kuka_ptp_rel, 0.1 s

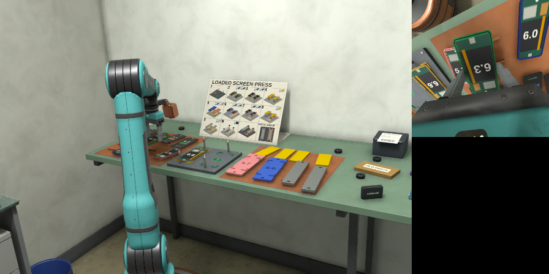R joints -14 1 109 0 70 42, 627 148 83, 0 1 -100, 47 88 1, 70. Base. Camera -1101 -532 683, 92 23 -32, 22 -97 -7

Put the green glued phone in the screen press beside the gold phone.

PTP_REL {A1 2.13, A2 -0.97, A3 0.68, A4 -0.16, A5 0.36, A6 -2.69}
GRIP(64.8)
